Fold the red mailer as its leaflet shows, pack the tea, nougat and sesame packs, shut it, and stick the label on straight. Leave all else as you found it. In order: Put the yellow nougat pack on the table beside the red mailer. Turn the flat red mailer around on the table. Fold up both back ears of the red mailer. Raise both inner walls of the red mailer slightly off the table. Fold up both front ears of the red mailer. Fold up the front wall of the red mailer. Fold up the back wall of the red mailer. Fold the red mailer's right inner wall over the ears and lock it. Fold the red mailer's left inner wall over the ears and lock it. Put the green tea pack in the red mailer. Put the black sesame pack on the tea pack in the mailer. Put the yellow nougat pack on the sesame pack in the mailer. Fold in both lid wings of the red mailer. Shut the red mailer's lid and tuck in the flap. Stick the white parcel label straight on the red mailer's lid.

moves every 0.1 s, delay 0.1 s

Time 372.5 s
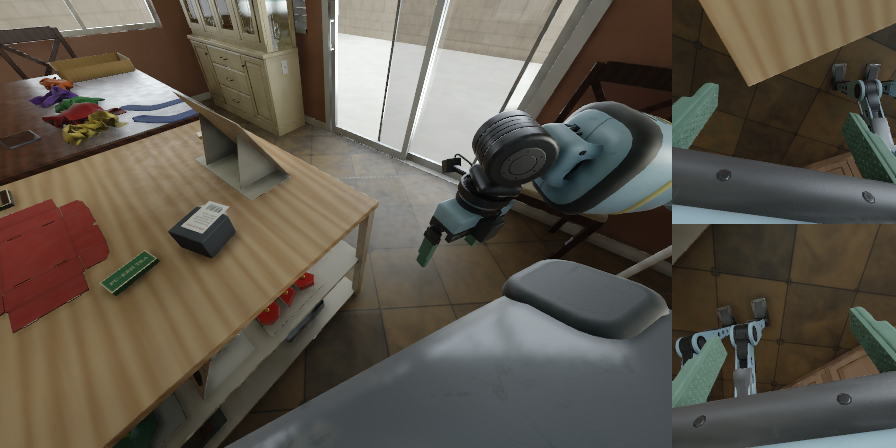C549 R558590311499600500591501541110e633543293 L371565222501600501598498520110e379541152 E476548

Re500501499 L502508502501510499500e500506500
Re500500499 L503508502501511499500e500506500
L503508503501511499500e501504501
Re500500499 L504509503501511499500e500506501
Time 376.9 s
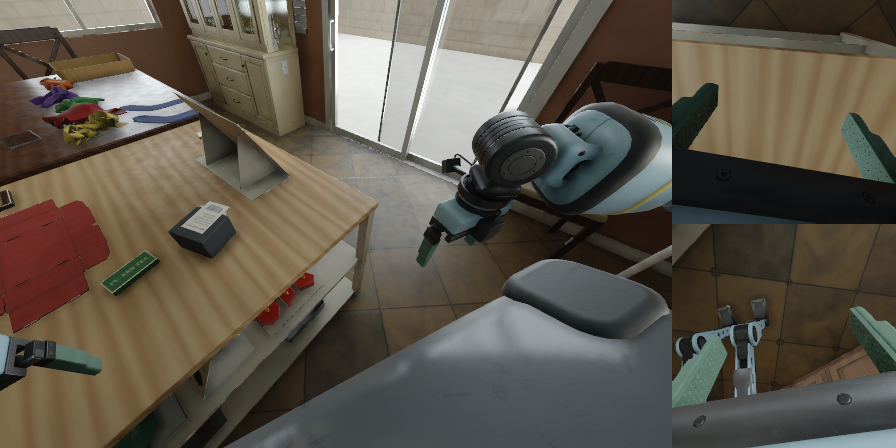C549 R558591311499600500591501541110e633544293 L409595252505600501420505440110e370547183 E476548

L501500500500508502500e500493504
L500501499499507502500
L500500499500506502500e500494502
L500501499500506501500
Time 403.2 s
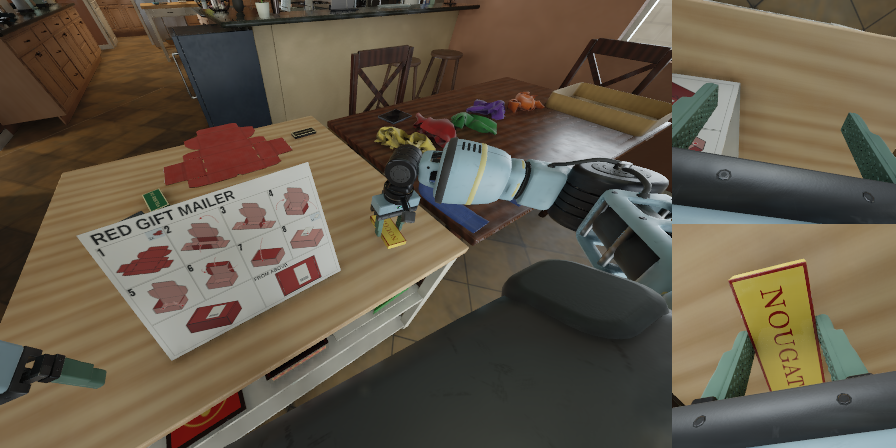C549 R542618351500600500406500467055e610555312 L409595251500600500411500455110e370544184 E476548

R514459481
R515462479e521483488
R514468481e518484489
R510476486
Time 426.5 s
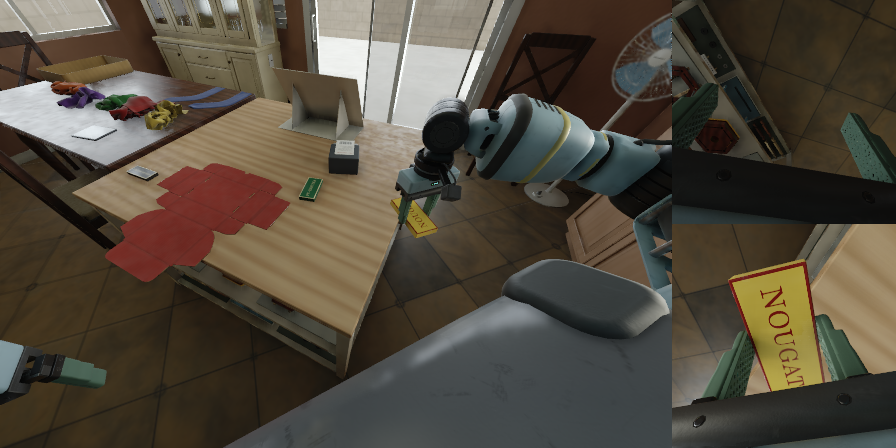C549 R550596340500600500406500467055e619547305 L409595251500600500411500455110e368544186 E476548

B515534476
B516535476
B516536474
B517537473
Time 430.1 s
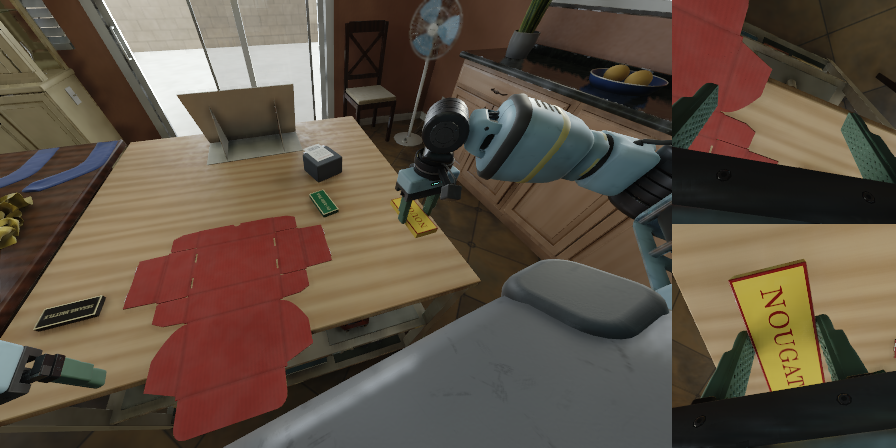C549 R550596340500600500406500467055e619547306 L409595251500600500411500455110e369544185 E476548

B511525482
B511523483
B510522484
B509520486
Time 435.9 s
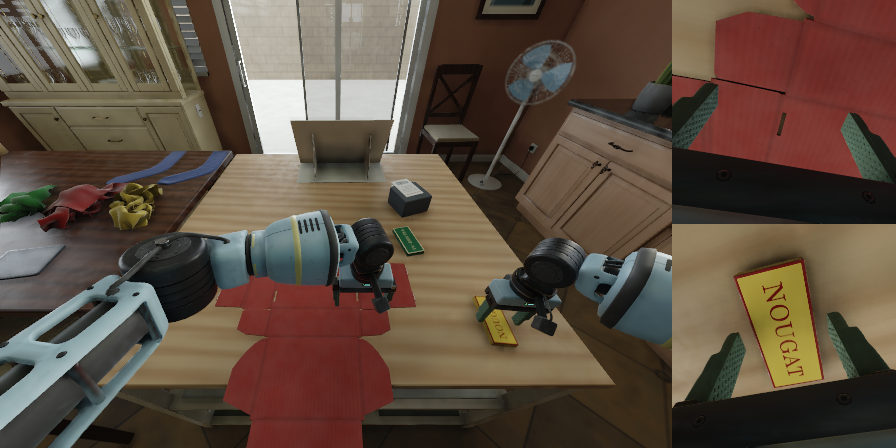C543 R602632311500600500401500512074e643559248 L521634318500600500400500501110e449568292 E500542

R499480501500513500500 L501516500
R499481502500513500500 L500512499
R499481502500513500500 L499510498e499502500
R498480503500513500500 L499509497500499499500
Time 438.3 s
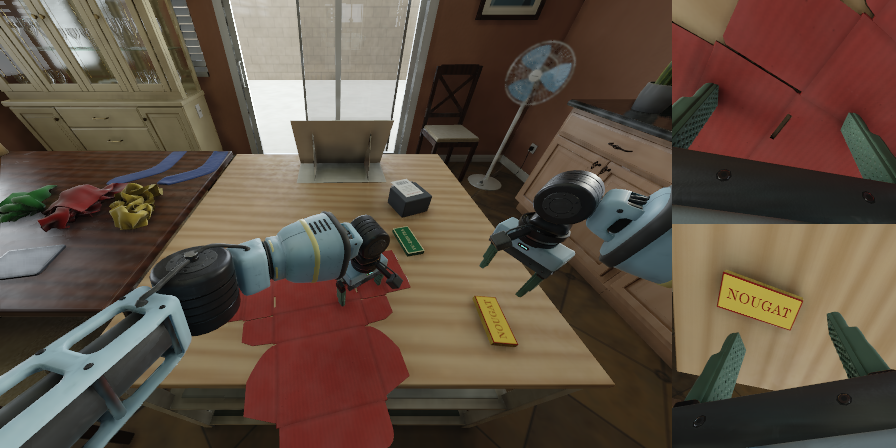C543 R596606321499600500458500591074e639553257 L521639330500600500418500443109e457571291 E500542

R496501506500517500500 L490514507499479501500
R496501507500516499500 L487514509499478501500
R497501507500516499500 L485514510499478501500
R497500506500517500500 L482514510499478501500
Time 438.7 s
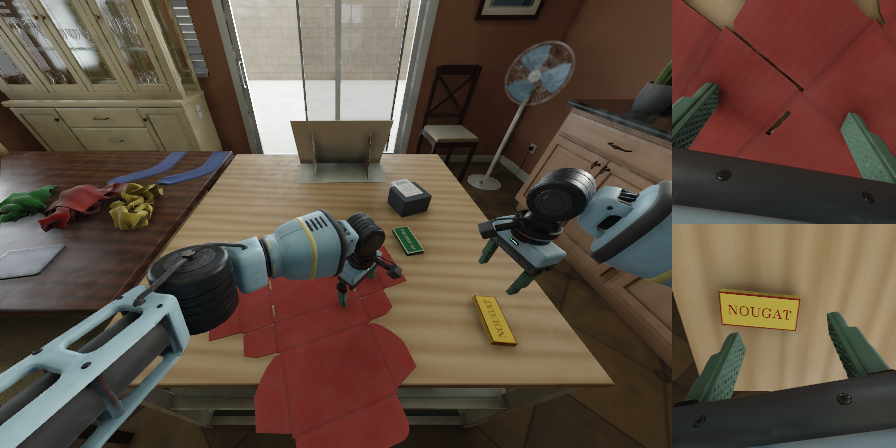C543 R594606323500600500483500598074e638554259 L519639333500600500436500423109e455570291 E500542

R497501505500516500500 L480514510499478501500
R496501505500516500500 L478514509499478501500
R496501506500517500500e497497505 L476514509499478501500
R497500506500517500500 L474514509499478502500
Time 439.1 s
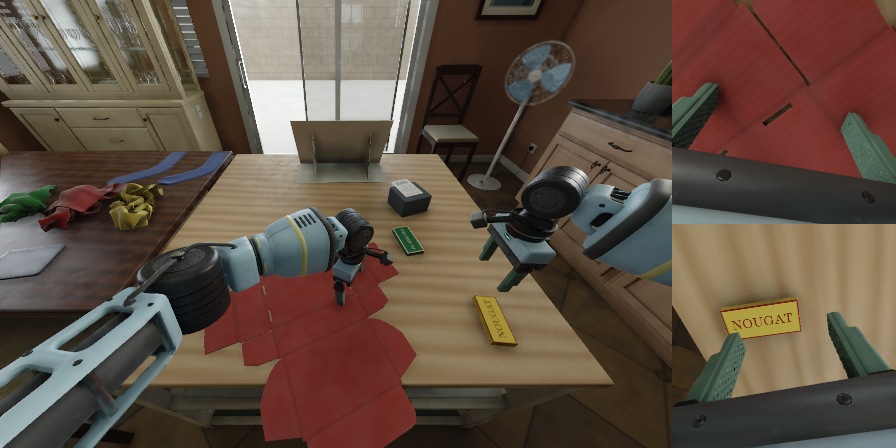C543 R593606324499600500505500600074e637554260 L514639335501600499457500410109e452571291 E500542

R497500506500516500500 L473514508499479502500
R496501505499516500500 L471514507499479502500
R496501505499516500500 L471514506499478502500
R496500506500517499500 L469514506499478502500e481504499
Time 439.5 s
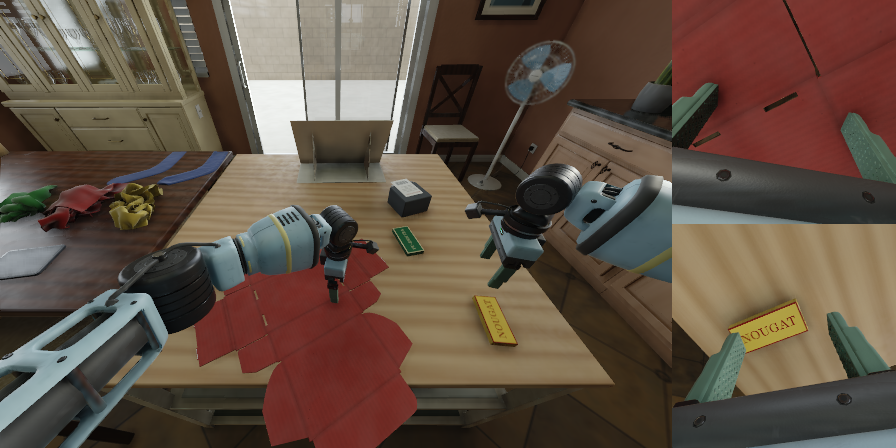C543 R591606326499600500529500596074e635554262 L506639338502600500483500401110e446572291 E500542

R497501506500517499500 L468514505499479501500e479503499
R496501506500517500500 L467514505498479501500
R496501505500515500500 L469514504498481502500
R498501504500509500500 L477515501498487502500
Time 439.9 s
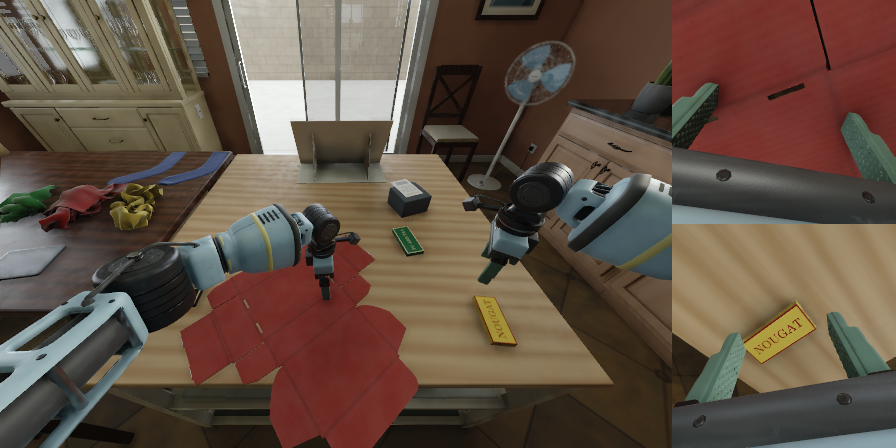C543 R590606328499600500553500585074e634555264 L496640341502600500511500401110e438572291 E500542

hold
hold
L492514499
R499500501
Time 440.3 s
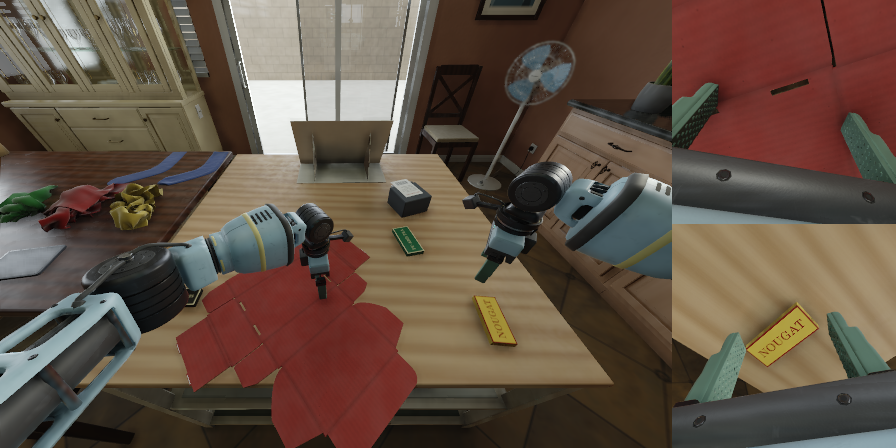C543 R590606328499600500557500582074e633555265 L493640341502600500517500401110e435572291 E500542

hold
R499500502500502500497 L494510499498499501474
R500501502500505500496 L496502500498503501500
R499502502500506499500 L500495500498508501500
R500501502500507499497 L503488499498514501500
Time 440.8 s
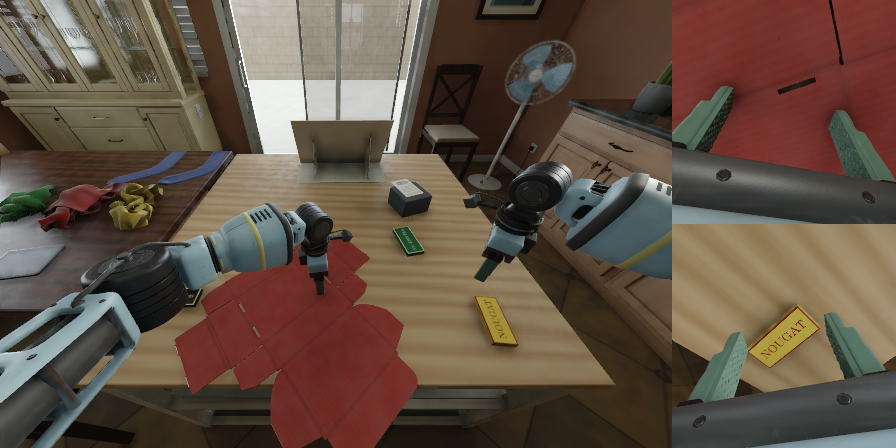C543 R590606328499600500561500579070e634555264 L493639341501600500513499401084e435572290 E500542

R500501501500507500500 L506486499499517501500
R500501501500507500497 L509491500500518500500
R500502501500507500500 L512496501500519500500
R500502502500507500497 L514498501499519500500
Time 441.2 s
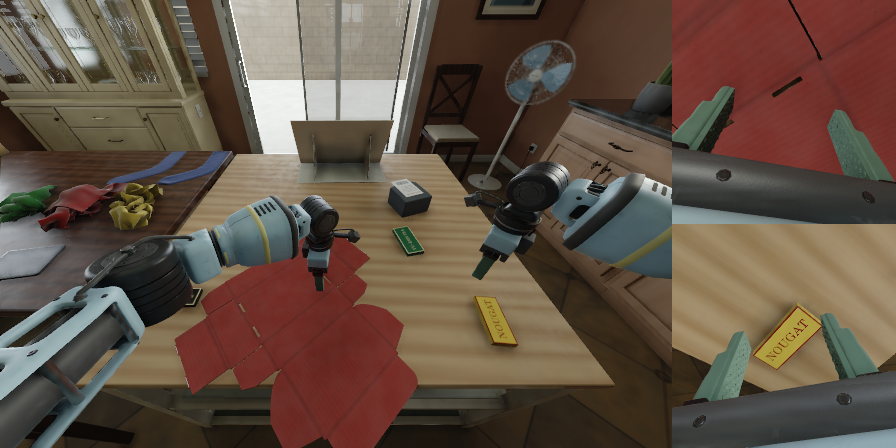C543 R590606329500600500570500572064e633555265 L496635341500600499484499401084e439569292 E500542

R500501501500507500500 L515499501499518500500
R500501501500507500497 L515500501500518500500
R500501501500507500500 L515501501500519500500
R500502502500507500497 L515501501500519501500
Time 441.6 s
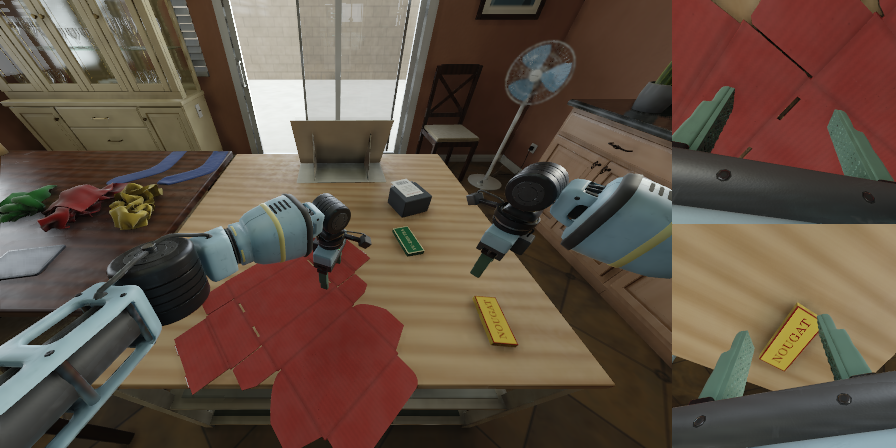C543 R590607330500600500576500565058e633555265 L502634341499600498460498408084e444568292 E500542

R500502501500507500500 L514500501500518501500
R500501501500507500497 L514500501500518500500e516495500
R500501501500506500500 L515500501500518500500
R500501501500507500497 L515500501500519500500
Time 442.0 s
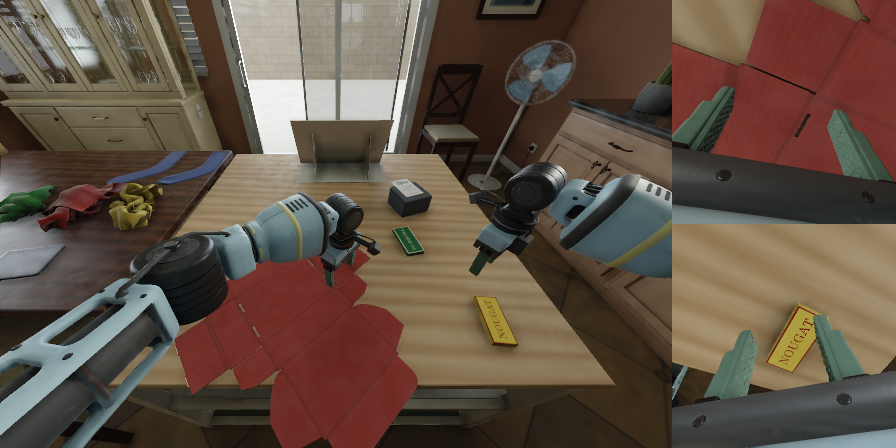C543 R590607330500600500583500556052e633556265 L508634342498600498437497423084e452567292 E500542

R500501501500507500500 L515500501500518500500
R500501501500507500497 L513501501500517500500
R500502501500507500500 L510505500500513500500
R500502502500507500497e499496502 L505510500
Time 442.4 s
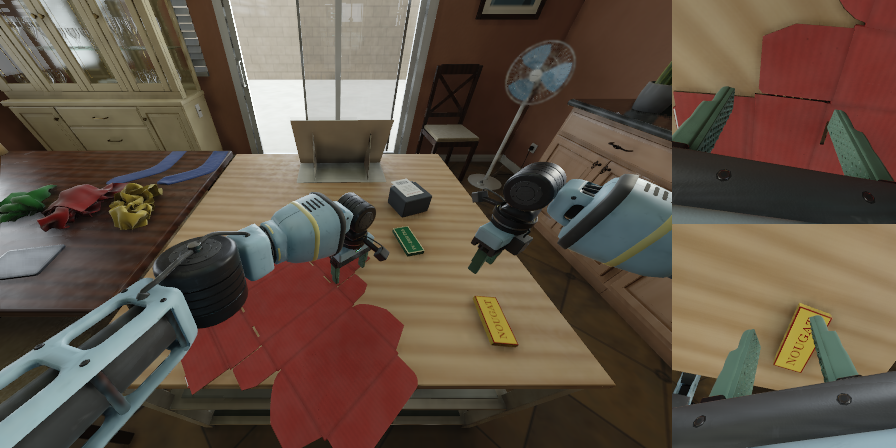C543 R590607331500600500589500546046e632556265 L515635342497600498417496444084e462566290 E500542

R500501502500507499500 L501513500
R500500501500507499497 L499513498
R500501501500507500500 L499513497
R500501501500507500497 L498513496
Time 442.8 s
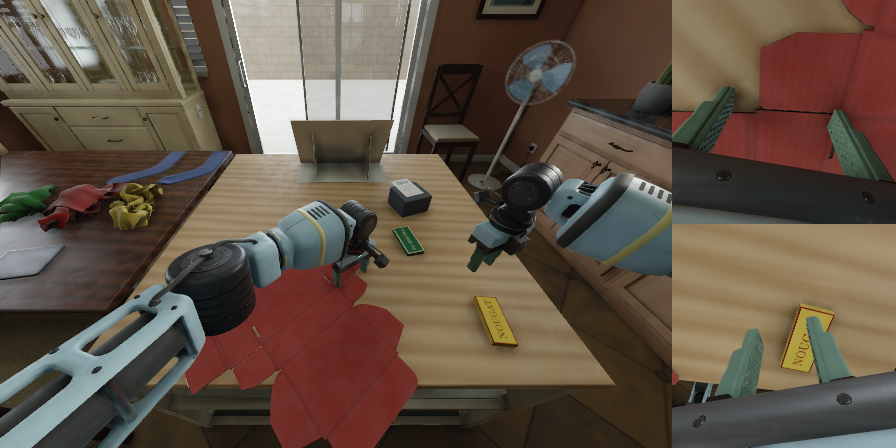C543 R590608331500600500593500536040e632555266 L515640342497600498417496444083e463569289 E500542

R500501501500507500500 L497513496500496500500
R500502502500507500497 L494513498499490500500
R500502503500507500500 L490513501499485499500
R500502503500507500497 L485513504500482500500
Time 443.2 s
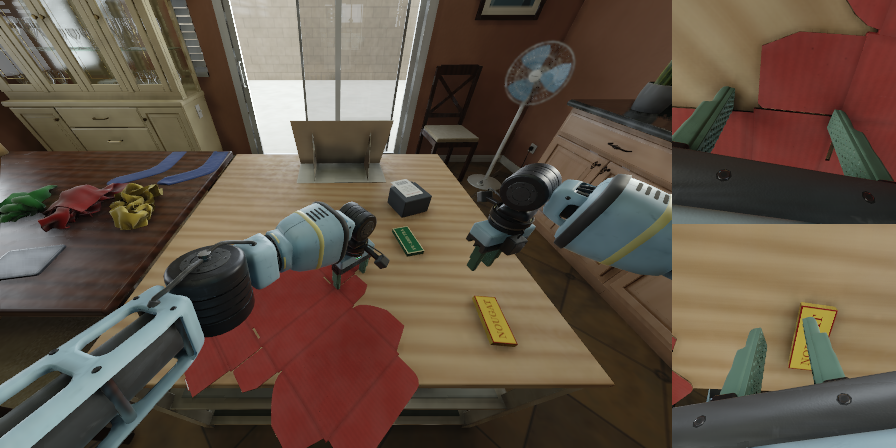C543 R590608332500600500596500526034e631556267 L514640342497600498423497436083e462569290 E500542

R500501503500507500500 L482513506500481500500
R499501502500506500497 L478513507500481500500
R499501502500506500500 L476513507500481500500
R499502503500507499497 L474513507500481501500e480504501
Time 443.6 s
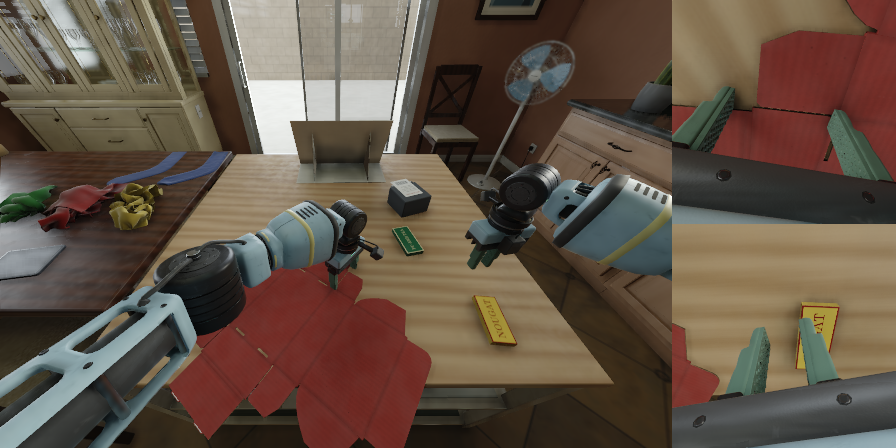C543 R590609333500600500599500517028e631556267 L509640343499600497442497419083e457570291 E500542

R499502503500507499500 L472513508501481501500e479503502
R499501503499507500497 L470513509501482501500e479504502
R499501503499507500500 L470513508500482501500
R499501503500507500497 L470513508500482501500
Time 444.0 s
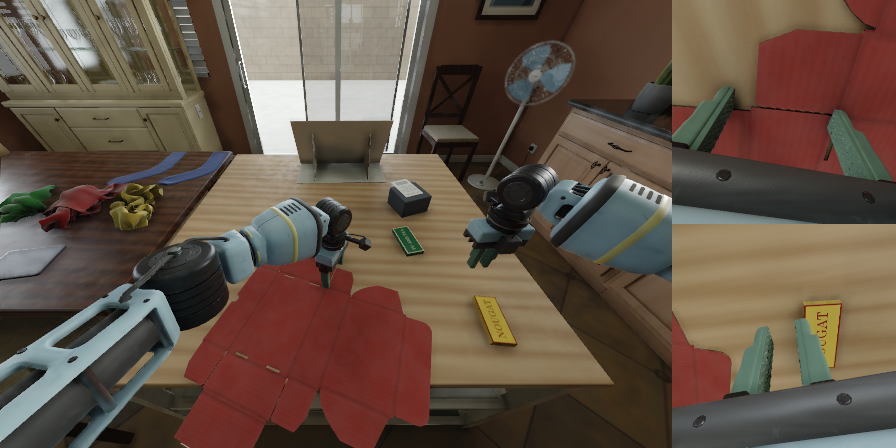C543 R590609333500600500600500507022e630557268 L502640346500600496461497408083e452569292 E500542

R500501502500506500500 L472513508501485502500
R500501502500503500497
hold
R500501501500500500497 L490513502
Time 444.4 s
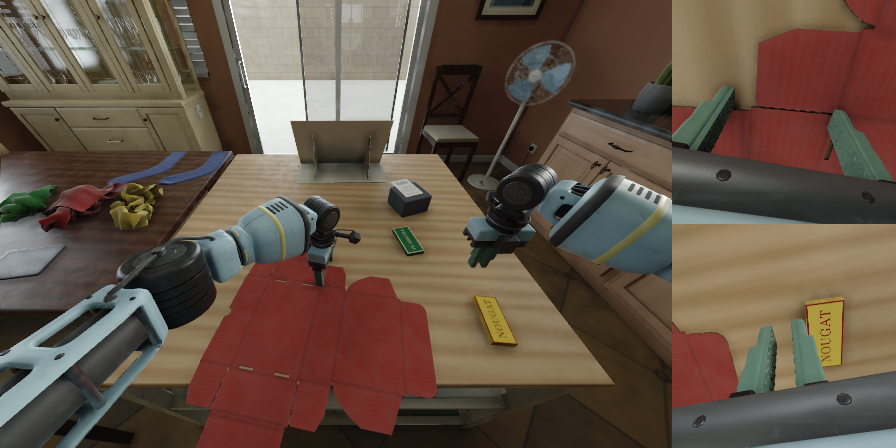C543 R590609334500600500600500500016e630557268 L496640347501600497475497403083e446570292 E500542

hold
R499500502500500499497
R499500502
R499500501500500500497
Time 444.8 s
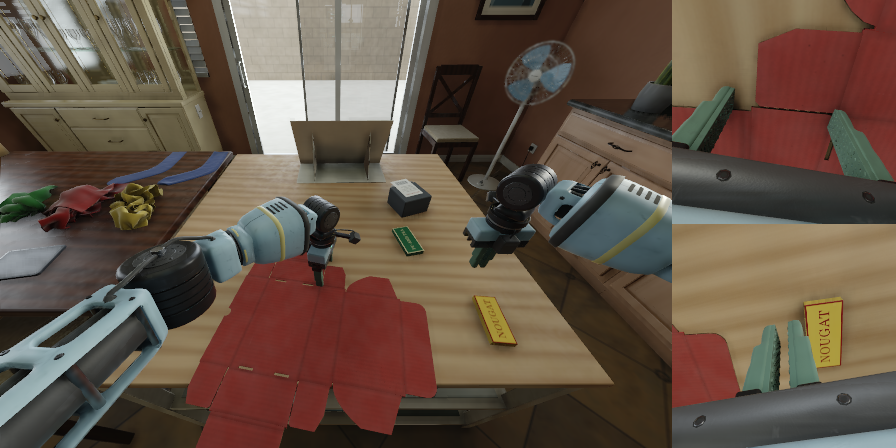C543 R590609334501600500600499500009e630557268 L496640347501600497475497403083e446570292 E500542

hold
R499501502499500500497 L489513503500497502500
L479513506500491502500
L468513511500484502500
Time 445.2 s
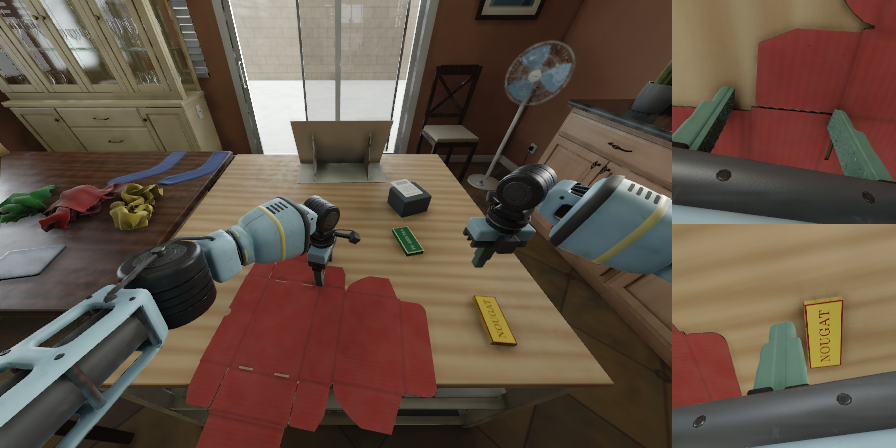C543 R590609334500600500600500500000e630557268 L496640348501600497476497403083e446570292 E500542

L462513514500481501500
L460513514500480502500
L459513514500479502500
L461513514500479502500
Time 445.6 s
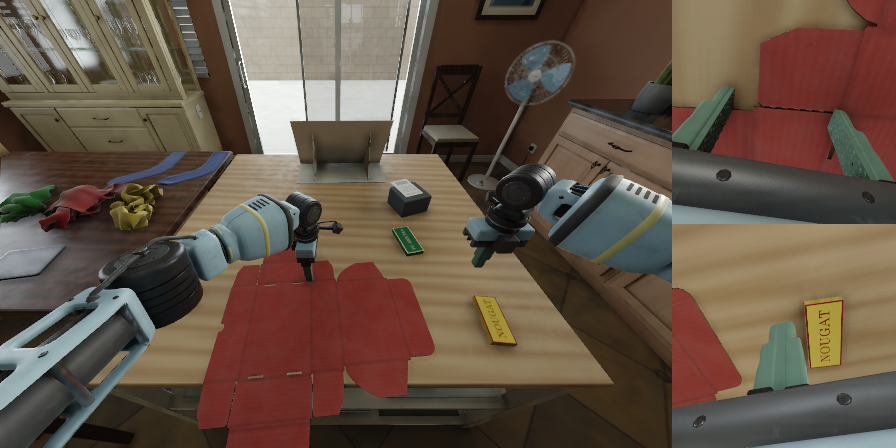C543 R590609334500600500600500500000e630557268 L483640353503600497504497400083e439570292 E500542

L459513514500479502500
L462513512500480502500
L463513510499480503500
L466513508499479503500
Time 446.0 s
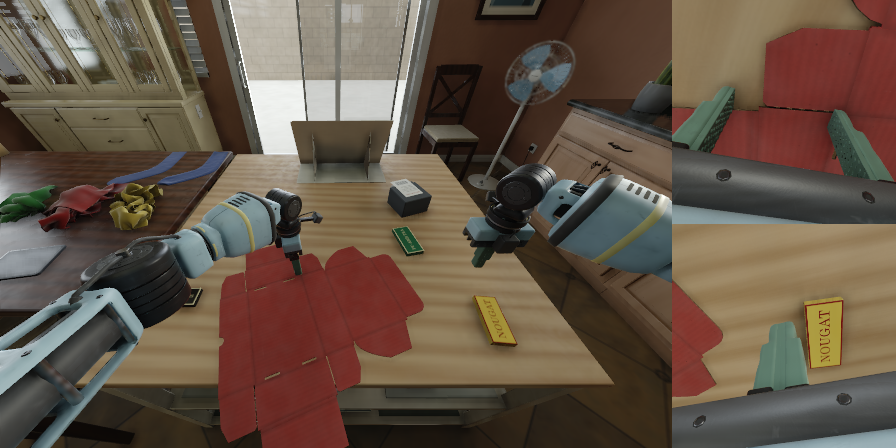C543 R590609334500600500600500500000e630557268 L472640358504600498530497405083e435570292 E500542

L465513507499479503500
L468513505499479502500
L469513504499479502500e491501499
L471513502498479502500
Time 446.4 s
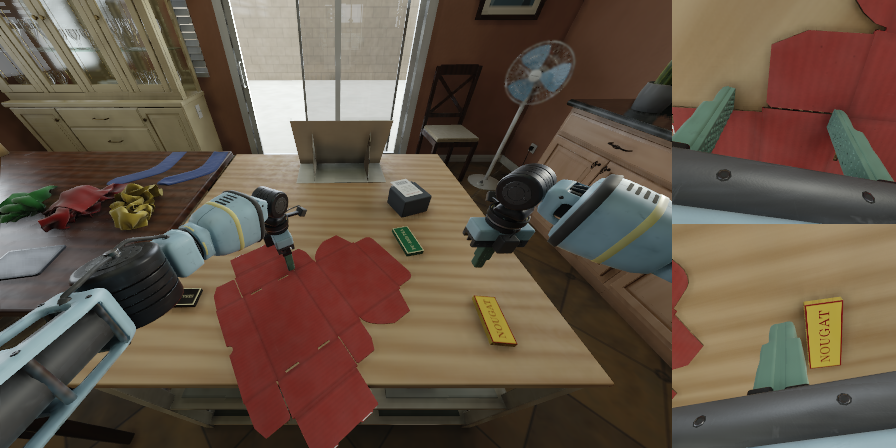C543 R590609333500600500600500500000e630557268 L464640360504600499551497414083e432570291 E500542

R495501503 L473513499498478502500
R491502505 L478513496498478502500
R487503507 L479513494498479501500
R484504509 L482513491497479501500
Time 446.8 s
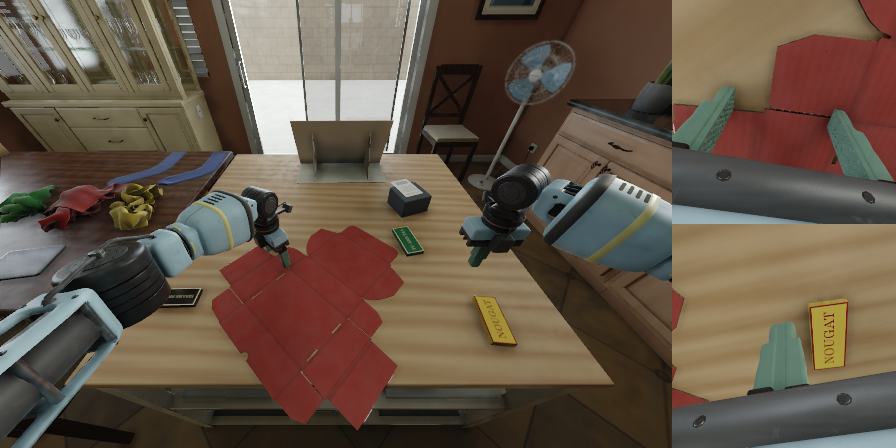C543 R587610335500600499600500500000e628558270 L457640361504600501575497434083e426570290 E500542

R482505510 L486513488497479502500
R480505511 L489513485497478502500
R480505512501499500500 L493513483497479501500
R480505512 L498513482497479500500
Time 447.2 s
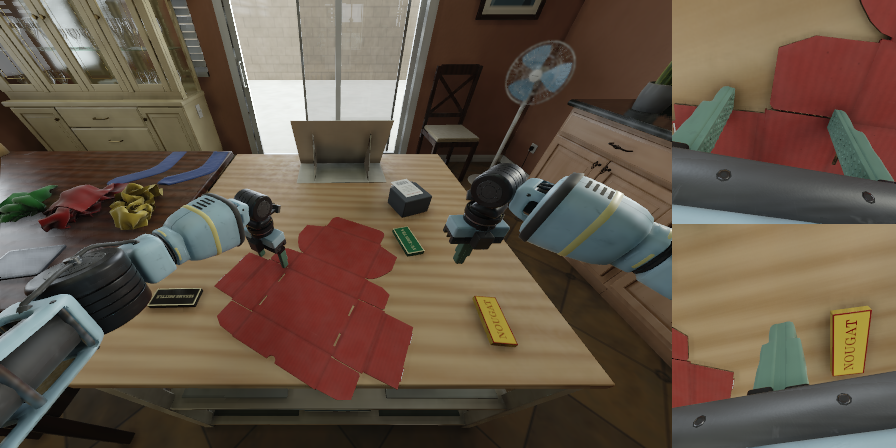C543 R580612339500600499600500501000e624559274 L455640358504600502589497454083e421571289 E500542

R480506512500500500500 L502513479496479500500e486506494
R479506512 L504513476496479500500
R479505511e482500513 L507513474496480500500
R479504511e482498512 L509511476496481500500
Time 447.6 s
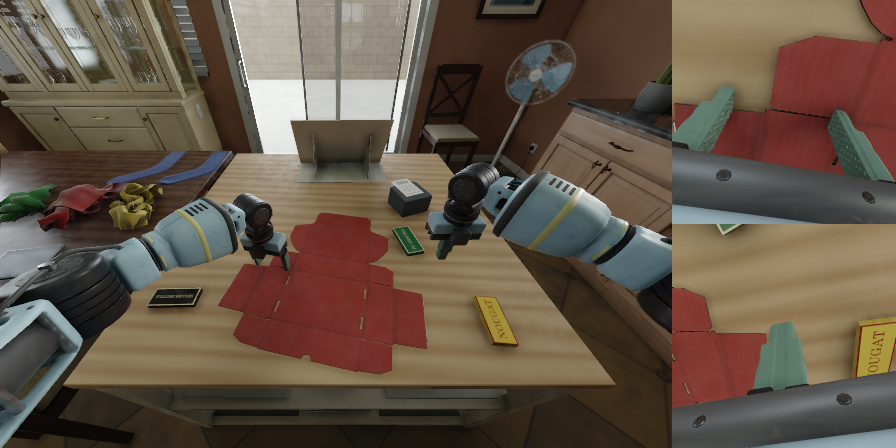C543 R570614344500600499600500501000e614560281 L457640351503600503598498482084e413571286 E500542

R479505512 L507501485497487499500
R480507512 L503488496497494499460
R481506511 L496475504498497500460
R481505510 L491469507500497501460
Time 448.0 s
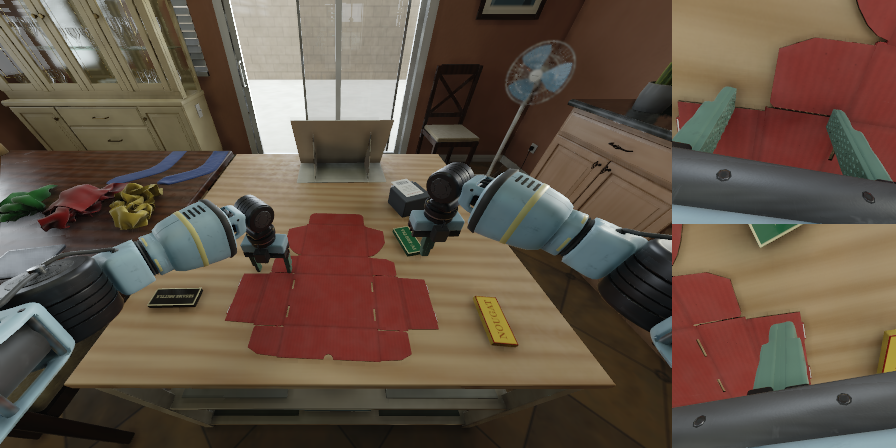C543 R562616348500600499600500501000e608561284 L459636348503600500600497493074e412571285 E500542

R482505509 L487470506500496501460
R484504509 L487471506499496501460
R488504507 L488473505500497501462
R491503505 L489477504500498502500
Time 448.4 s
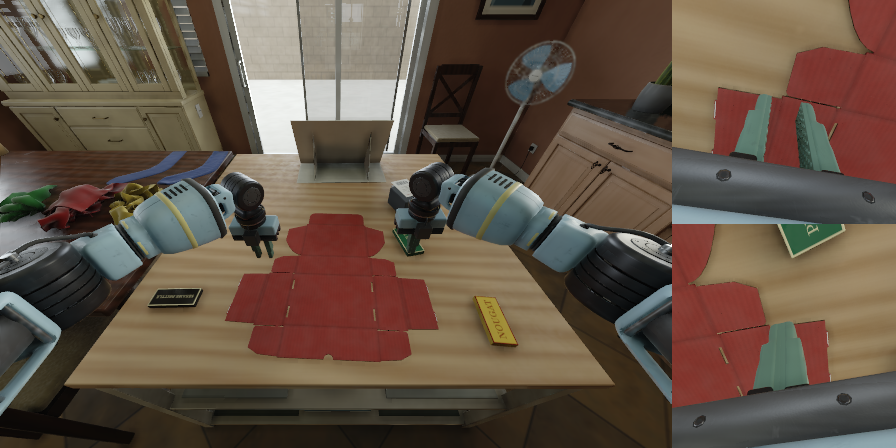C543 R555618352500600500600500501000e600562288 L454624350502600500600498499016e410565286 E500542

R495502502 L493486503
L498496501500499500500
L500500500
R500500500
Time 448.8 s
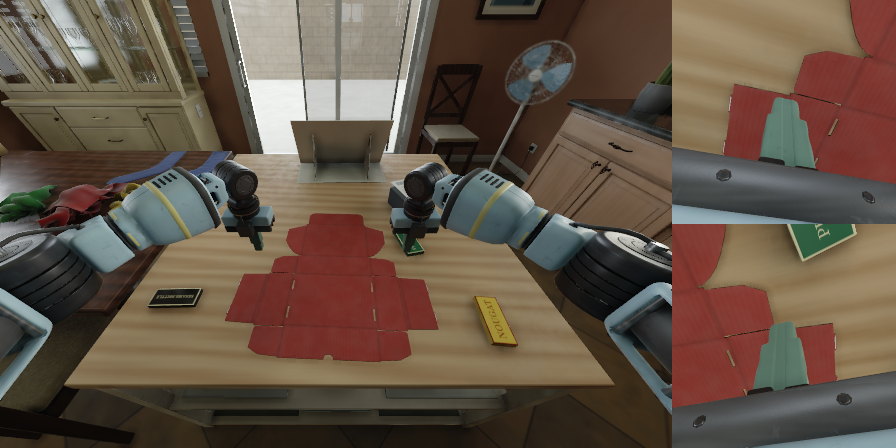C543 R553619353500600500600500501000e597562289 L451618351501600501600499501000e408562286 E500542

R500502500 L500502500
R500511499 L500512501500501500500
R500522497500501500500 L500523502
R500530497500502500500 L500531502499502501500e507510501
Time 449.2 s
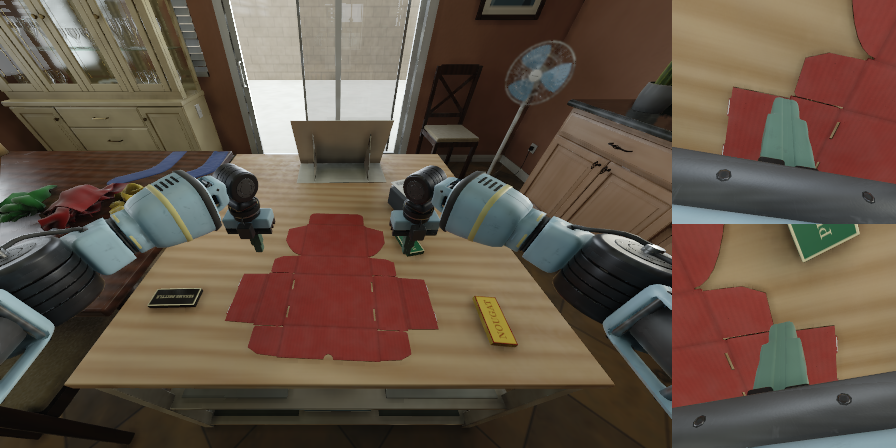C543 R553622353500600500600500501000e597563289 L451622352501600501600499500000e409563286 E500542

R501531497500502500500 L500533502e508510501
R501527496 L500527502500502500500
R500519498501501500500 L500519502
R500514498e499503499 L500514500
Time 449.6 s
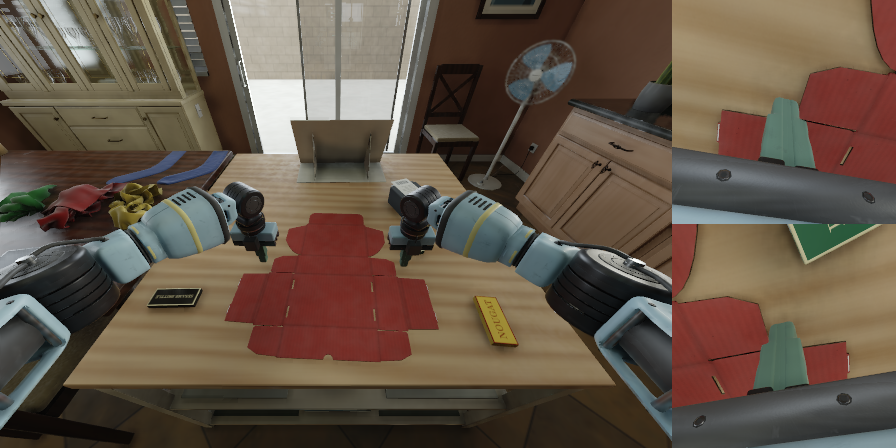C543 R554634351500600500600500498000e596569288 L451634352500600500600500497000e412567286 E500542

R500509499500501500500 L500510500
R500507499 L500508501500501500500
R500509498 L500509500
R500508499 L500508501
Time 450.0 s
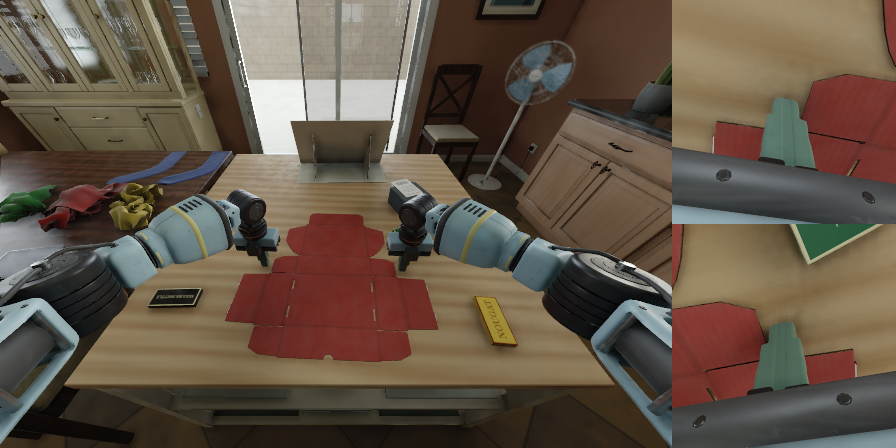C543 R553638351501600500600499497000e596571287 L451638353500600500600500496000e414570286 E500542

R500507499500501500500 L500507501
L500505501
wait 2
R497504500 L503502500
R495501500 L507501500
